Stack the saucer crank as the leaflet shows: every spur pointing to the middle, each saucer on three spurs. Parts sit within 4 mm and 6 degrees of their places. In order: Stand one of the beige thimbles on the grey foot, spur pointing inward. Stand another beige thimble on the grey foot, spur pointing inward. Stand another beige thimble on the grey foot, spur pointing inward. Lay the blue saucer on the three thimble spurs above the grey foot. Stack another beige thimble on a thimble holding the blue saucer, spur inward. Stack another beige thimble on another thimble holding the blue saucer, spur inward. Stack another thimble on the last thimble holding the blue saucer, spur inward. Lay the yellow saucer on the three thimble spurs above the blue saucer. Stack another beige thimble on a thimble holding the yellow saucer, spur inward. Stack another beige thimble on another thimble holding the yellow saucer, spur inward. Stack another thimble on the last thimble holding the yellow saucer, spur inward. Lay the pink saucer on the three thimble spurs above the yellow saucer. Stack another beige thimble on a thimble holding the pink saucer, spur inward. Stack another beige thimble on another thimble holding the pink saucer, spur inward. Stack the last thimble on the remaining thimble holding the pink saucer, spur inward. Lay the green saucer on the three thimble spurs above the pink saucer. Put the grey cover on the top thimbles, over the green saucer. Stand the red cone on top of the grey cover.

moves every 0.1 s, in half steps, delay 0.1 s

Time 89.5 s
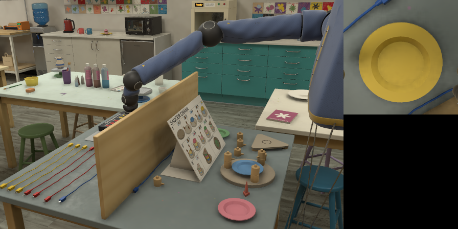C520 R450688633501600500586499551149t500413677i515585679m485584678e546554661

R500534500t500504500i500496500m500495500e505552482
R504522499i500496500m500495500e504546488
R504514499t500503500i500497500m500496500e504532486
R501506497t500503499i500497499m500501500e503518482
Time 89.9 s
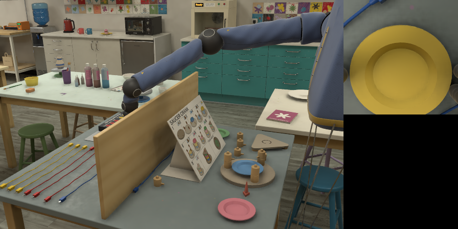C520 R450695634500600500586500551139t500417677i515580679m485578678e547561660

Rt500503499i500497499e503516482
Rt500504500i500496500
Rt500500501i500499500m500499500
Rt500503501i500496501m500496501
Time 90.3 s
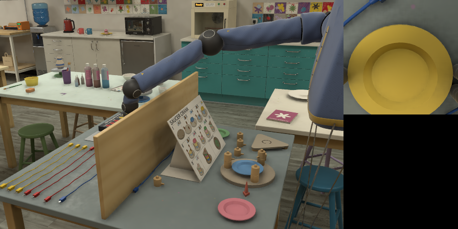C520 R450695634500600500586500551137t500419677i515578678m485580678e547562660

R504498499500500500500t500508502i500493502m500493502
Rt500511502i500491502m500492502
hold
Rt500510502i500491502m500492501
Ri500490502
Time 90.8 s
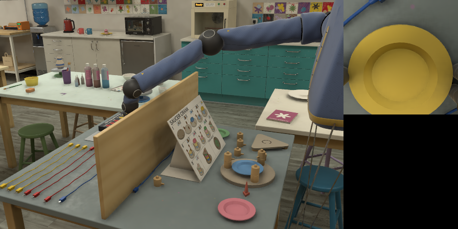C520 R450695634500600500586500551133t500421677i515577678m485577679e547562660

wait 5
R502476499
R502450499
R502414499
R504388499500502500500
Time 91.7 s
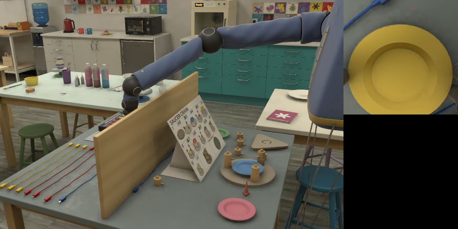C520 R450689634500600500586500551133t500421677i515576678m485577679e547554664

R502370499
R504368499
R501366497499502498500
R501368497
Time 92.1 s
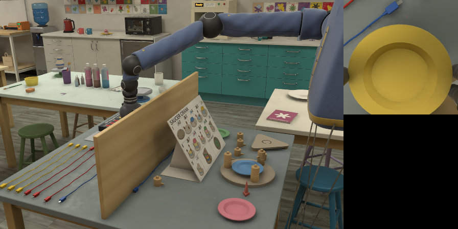C520 R450662634499600500587501550133t500421677i515576678m485577679e548536671

R502368499499502498500
R503366497
R509368495501504497500e511408482
R513368494e515404480
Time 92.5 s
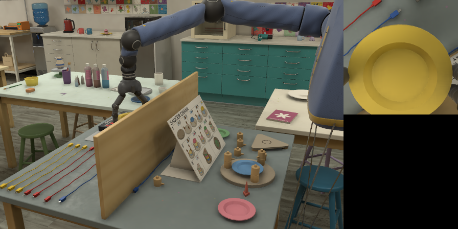C520 R450634634499600500588501548133t500421677i515576678m485577679e551517673

R524368490502504499500e520404489
R536376488500506500500e527404500
R554386484499508498500e533412512
R571398479499508498500e541408516
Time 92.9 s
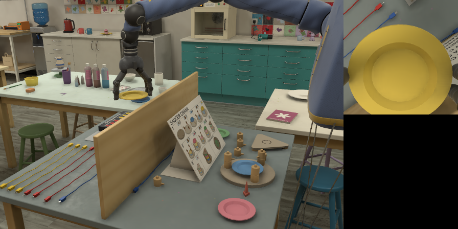C520 R456608632499600500590501545133t500421677i515576678m485577679e558494676

R590420473499510498500e543422530
R604440470499510498500e542444545
R615468466499512498500e537468555
R622488462499512498500e536462541
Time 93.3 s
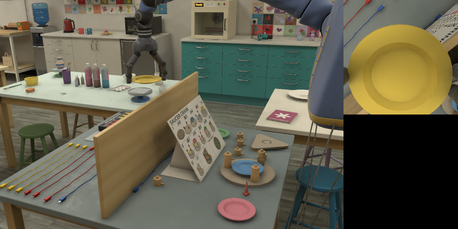C520 R476592626499600500592501538133t500421677i515576678m485577679e568480686

R626506461499512498500e535468537
R625518459499512498500e524492541
R622534462499512496500e512514542
R618546463499512496500e504524537
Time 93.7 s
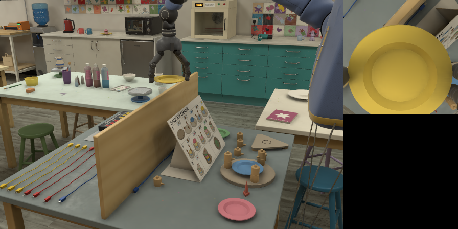C520 R499593619498600501595501530133t500421677i515576678m485577679e575475693

R615556465499510498500e497534530
R608564465499510498500e491540524
R605570466499510498500e485546518
R603576466499510498500e478550511
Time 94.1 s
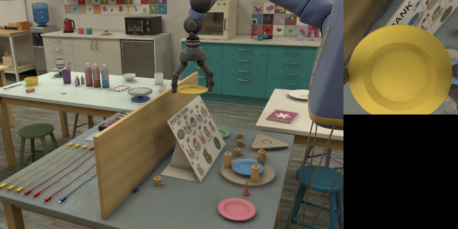C520 R526607611499600501598501521133t500421677i515576678m485577679e574482700

R597582468499510498500e474554504
R594586471499508498500e470558499
R588588473499508498500e467566496
R586588472499508498500e465568488
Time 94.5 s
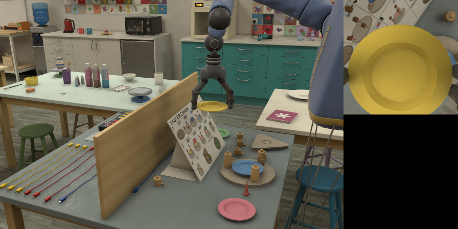C520 R546625605499600501599501514133t500421677i515576678m485577679e568493699

R586592472499508498500e462576481
R586592472499508498500e462578474
R584594473500508500500e461582471
R580594476500508500500e463586464
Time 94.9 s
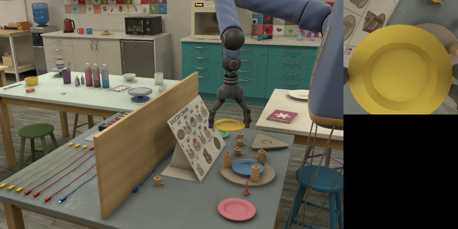C520 R564646600500600500600500508133t500421677i515576678m485577679e559510691

R574592476500506500500e465588465
R567586478500506500500e472594471
R549570484e482594491
R529550491500504500500
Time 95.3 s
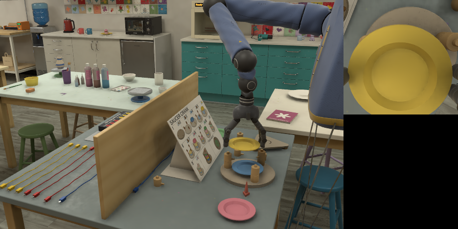C520 R579666595500600500600500503133t500421677i515576678m485577679e552530684

R513524496500502500500
R505506496
hold
hold
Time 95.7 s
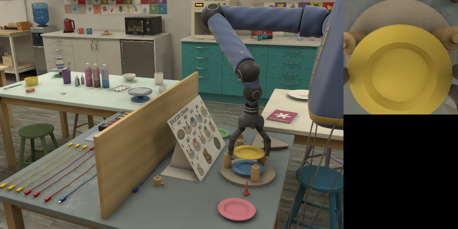C520 R581671595500600500600500502133t500421677i515576678m485577679e552534683

R500510500
R500524500
R502530499
R499528498
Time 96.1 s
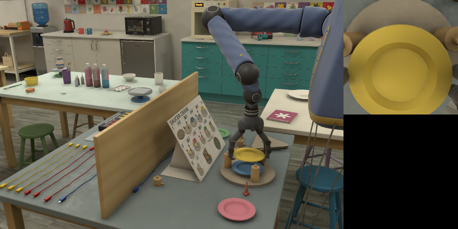C520 R581675595500600500600500502133t500421677i515576678m485577679e552537684

R502524499
R502520499
R501516497
R501512496
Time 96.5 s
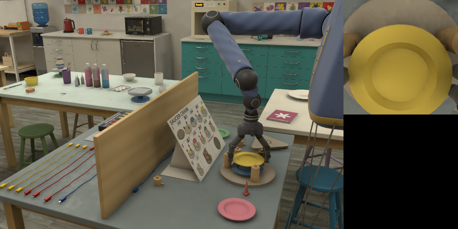C520 R581681595500600500600500502133t500421677i515576678m485577679e551543684

R501506497
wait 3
Rt500505501i500495501m500496501
R501498497t500501500i500500501m500500501
R501496497t500499500i500502500m500502500
Rt500497500i500503500m500503500
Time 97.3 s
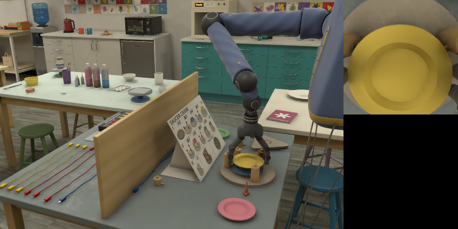C520 R581682595500600500600500502136t500420677i515578679m485578679e551543684

R501496497t500496500i500503500m500503500
R501492497t500493500i500507500m500507500
R501482497t500494500i500507500m500507500
R501468497
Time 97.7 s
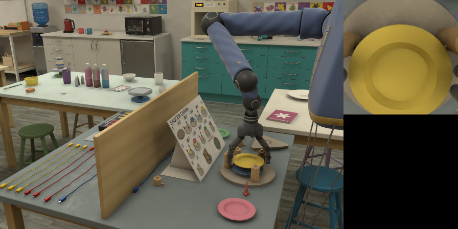C520 R581680595500600500600500502149t500413677i515584678m485584679e551542684

R501444497e504454507
R502430499e506436513
R501436497e508444510
R501454497e507462508
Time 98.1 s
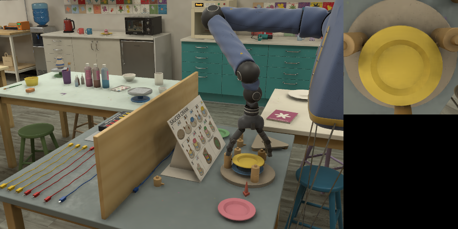C520 R581668595499600500600501502152t500411677i515587678m485587679e552531685

R501476497e505482509
Re503492510
R501500497
hold
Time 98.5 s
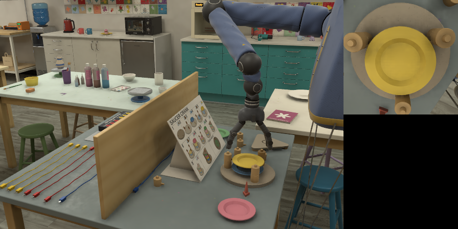C520 R581664595500600500600500502152t500411677i515587678m485587679e553528685

hold
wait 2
R501500497
hold
hold
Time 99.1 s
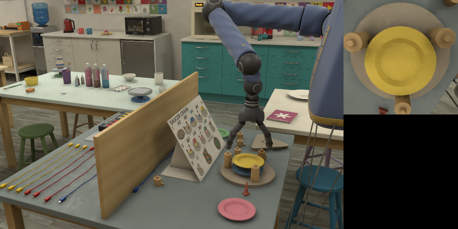C520 R581664595500600500600500502152t500411677i515587678m485587679e553528685

hold
R490484509500494500500t500509500i500492500m500493500
R477466526500484500500t500512500i500489500m500489500
R462444544500474500500t500511499i500490499m500490499
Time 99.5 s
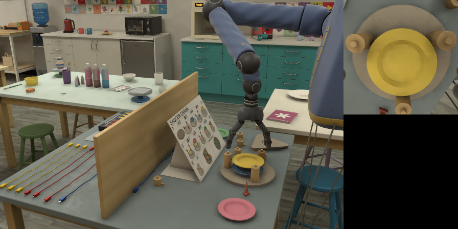C520 R580662597500600500600500505143t500417677i515582679m485583679e553527686

R450430559500466500500t500507499i500490499m500490499
R440418566500460500500t500505500i500489500m500490500e562416585
R438416569502458499500t500505500i500488500m500488500e565416582
R436414569502456499500t500506500i500488500m500488500e569420576
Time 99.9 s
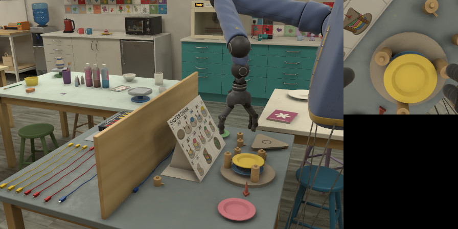C520 R567645612500600500594500535116t500428677i515566678m485567678e566508706

R434414570500456500500t500508500i500488500m500489500
R434414570500458500500t500508500i500488500m500488500
R437416571502458499500t500508500i500488500m500488500
R433420572502460499500t500509500i500488500m500488500e564444547
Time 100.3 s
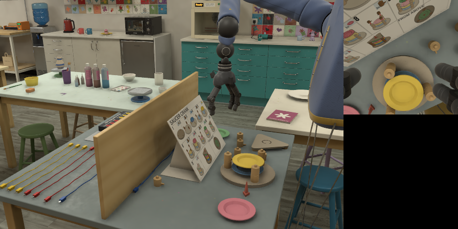C520 R553627628500600500578500563092t500437677i515551678m485552678e582494720

R430424575502462499500t500509500i500488500m500488500e562448541
R429428578501464502500t500510500i500495500m500495500e558458536
R429434578501468502500t500509500i500495500m500495500e550466530
R424440584502472499500t500512500m500496500e539474523
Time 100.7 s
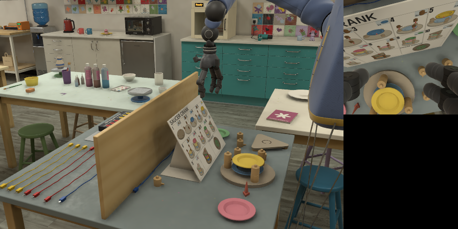C520 R537612645500600499558501581071t500449677i515542678m485543678e594483728

R421448587502474499500t500507500i500499500m500499500e530480515
R419458587503478501500t500502500i500496500m500496500e523486512
R418466590503484501500t500503500i500499500m500498500e513492506
R416480591i500498500e501502504
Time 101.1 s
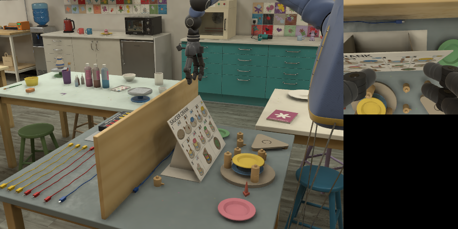C520 R520603665501600500544500590060t500456677i515538678m485539678e599480730

R415490593501496502500t500508499i500496499m500495499e494508500
R415504593t500501500i500499500m500499500
R417514593t500501500i500501500m500501500
R418526590
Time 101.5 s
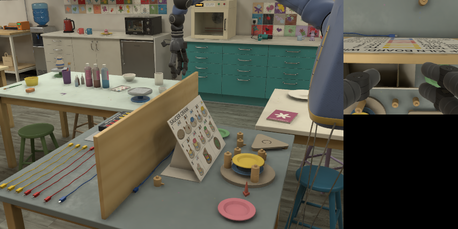C520 R502603686501600499542501591055t500460676i515537678m485537678e597483730

R419540587
R425560579i500501500
R434578570e450558481
R445596558
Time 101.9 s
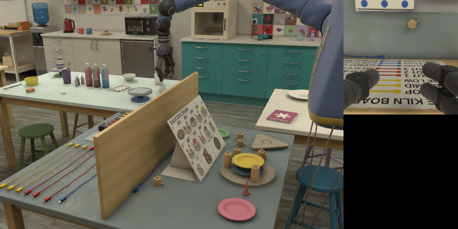C520 R486615705501600499542500591056t500460676i515538678m485538678e588492726

R456608546
R469620533
R476626525
R483630514
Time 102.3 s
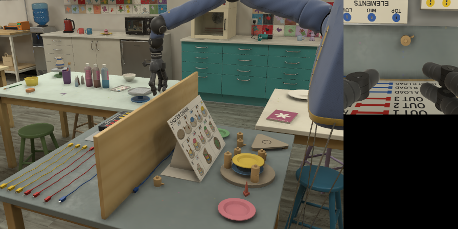C520 R478640714501600500542500591056t500460676i515538678m485538678e579509724

R488628508
R492626502e478622503
R497618499e485630507
R501594497e490600501
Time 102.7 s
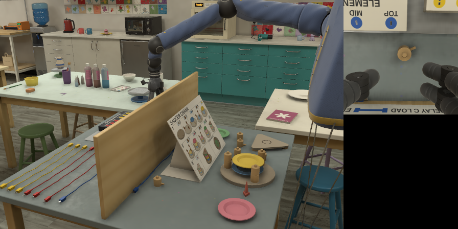C520 R475666717501600500542500591056t500460676i515538678m485538678e575531725

R502562493e489560493
R502528493e491530492
R503506495
hold
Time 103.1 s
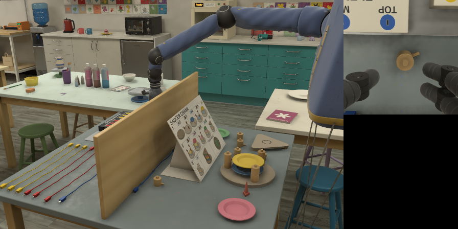C520 R476675716500600500542500591056t500460676i515538678m485538678e574537724

hold
hold
hold
R499520504500502500500t500505500i500495500m500495500
R499540509500504500500
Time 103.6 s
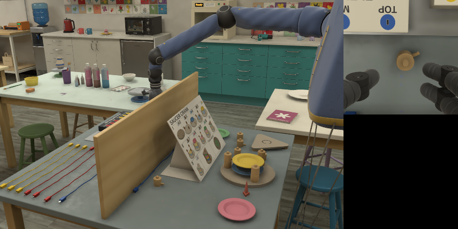C520 R475675717500600500543500590055t500460676i515538678m485538678e573539724

R501552508t500505500i500495500m500495500
R499548504t500505500i500495500m500495500
R501540502t500505500i500495500m500495500
R502530499t500505500i500495500m500495500e494542489
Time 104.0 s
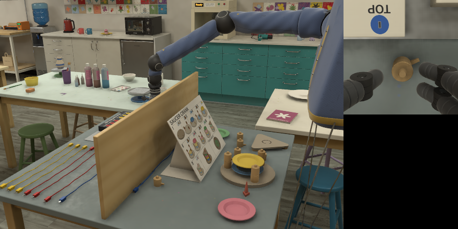C520 R475686718500600500544500590042t500467676i515531678m485532678e572546722

R501520497t500505500i500495500m500495500e498540492
R503514497t500505500i500495500m500495500e498538494
R501506497t500505500i500495500m500495500
R501504497t500505500i500495500m500495500
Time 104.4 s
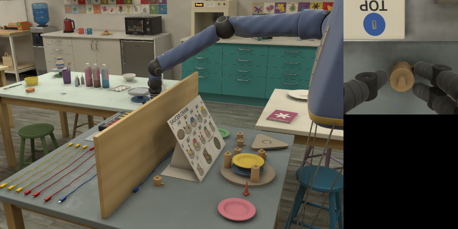C520 R475691719500600500544500590031t500473676i515526678m485526678e572551722

Rt500499500i500495500m500499500
Rt500499500i500495500
Rt500504499i500499500m500497499
Rt500510497i500498499m500494498
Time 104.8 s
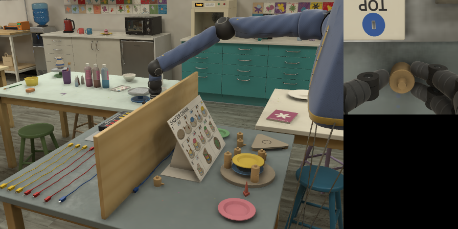C520 R475691719500600500544500590027t500473677i515521678m485524678e572552722

Rt500514495i500494497m500491497
Rt500511496
Rt500507498i500495498m500493498
Rt500507498i500496499
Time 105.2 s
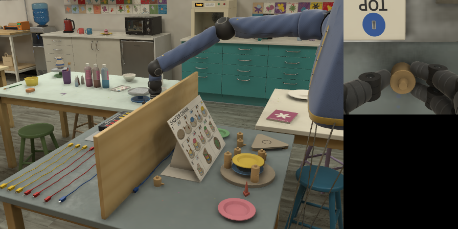C520 R475692719500600500544500590024t500476676i515521677m485524678e572552722

hold
hold
hold
R502496499
hold
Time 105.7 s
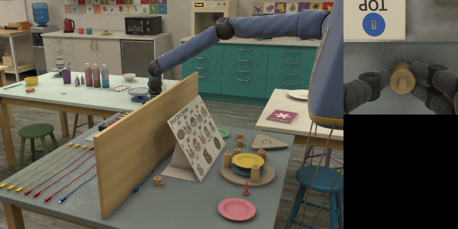C520 R475691719500600500544500590024t500476676i515521677m485524678e572552722

hold
hold
R503472497500502500500
R504446494
R507412489500506500500t500508497i500495498
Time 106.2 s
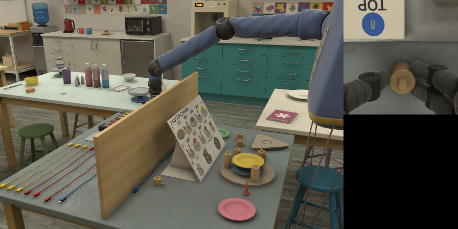C520 R475688719500600500545500589024t500476676i515522678m485524678e573548724

R511390484500510500500t500509497m500492498
R516374478500512500500t500510497i500494498m500491498
R520370477499514498500t500511496i500493498m500490497
R519368475499516498500
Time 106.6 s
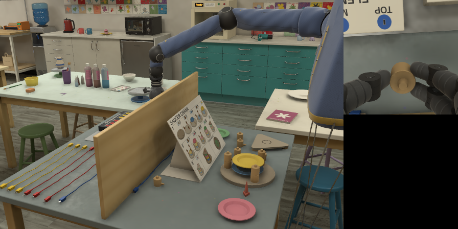C520 R478665715499600500551500586024t500476676i515521677m485524678e579533730

R518368473499518498500
R520370470499518498500
R522370470501520497500
R524372465501520497500e514436498
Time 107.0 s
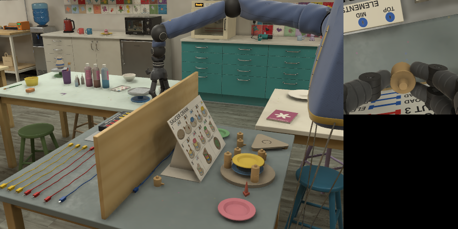C520 R481638710499600500562501579023t500477676i515521677m485524678e585518734

R529376459499522498500e515430495
R534380451499528498500e517416488
R540390443499532498500e517422486
R548402429499536498500e519414481
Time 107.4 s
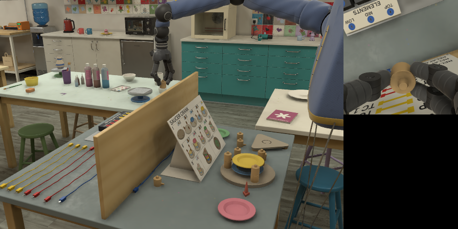C520 R487613701499600501575501566023t500477676i515521677m485524678e591501734

R558418420499540498500e524394469
R568436406499546498500e521406468
R574460398499550498500e517452486
R575486395499550498500e507472489
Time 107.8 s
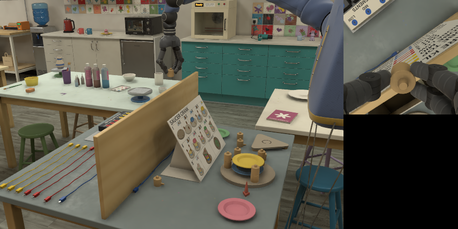C520 R500597683499600501592501540023t500477676i515521677m485524678e596483730

R575506395497550497500e499480485
R575522394497548497500e490500489
R575534394499548498500e479522494
R571544397499546498500e468536494
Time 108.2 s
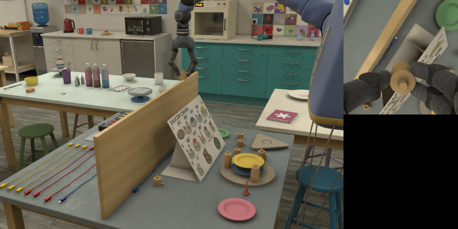C520 R514599664499600501600501509023t500477676i515521677m485524678e597480728

R571556401497544499500e463542491
R566564405497542499500e460544486
R564568407498542501500
R564574412500540500500
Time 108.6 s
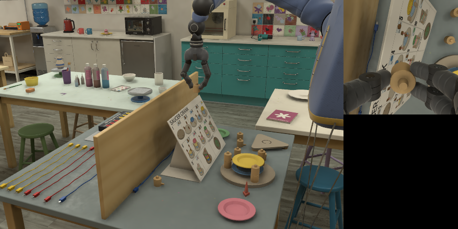C520 R530612641499600501596501472023t500477676i515521677m485524678e586489723

R562578414499538498500
R559582416497538499500
R557582418498538501500e445566459
R558584420498536501500e444564451
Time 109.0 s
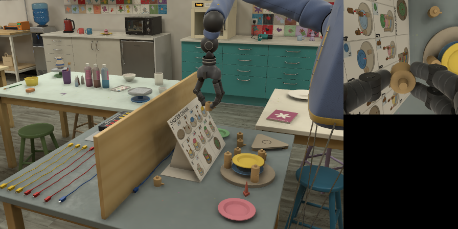C520 R542630623500600500584501446023t500477676i515521677m485524678e573502714

R558586420500534500500
R552586428500532500500
R548584434498530501500
R535568453498522501500
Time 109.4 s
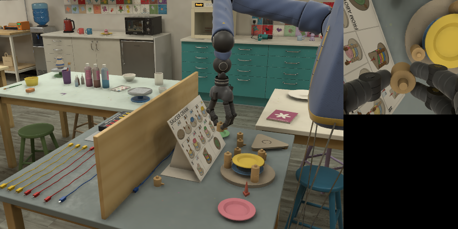C520 R554649607500600501568501426023t500477676i515521677m485524678e561518701

R520548472500512500500
R510526486500506500500
Rt500508498i500494498m500491497
Rt500507498i500495498m500492497
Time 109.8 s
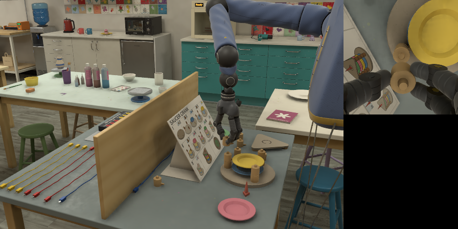C520 R558659602500600501561501421023t500477676i515521677m485524678e558525697

Ri500496499
R502500499t500507498m500493498e503498510
R508514506498500501500e507510521
R514530512496500499500e512528532
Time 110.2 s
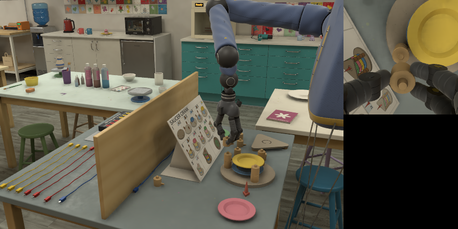C520 R558659602500600500561500421024t500476676i515521677m485524678e559526698

R514536512496500499500
R509532510496500501500
R505524503
R501520497
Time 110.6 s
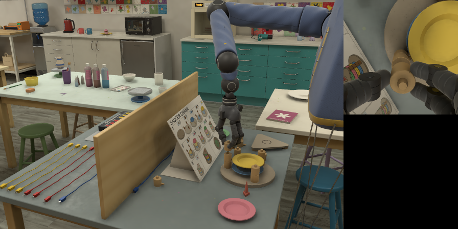C520 R560667605500600497561498421024t500476676i515521677m485524678e560532703

R499514496
R501512497
hold
R501502497
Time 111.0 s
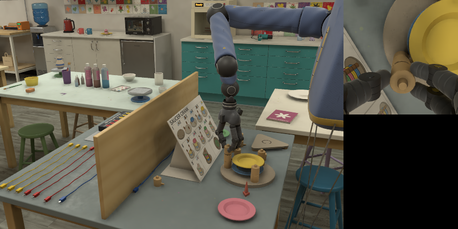C520 R560670605500600497561498421024t500476676i515521677m485524678e560535703

R501498497
hold
R501498497t500506498m500494498
Rt500502499i500499499m500498499
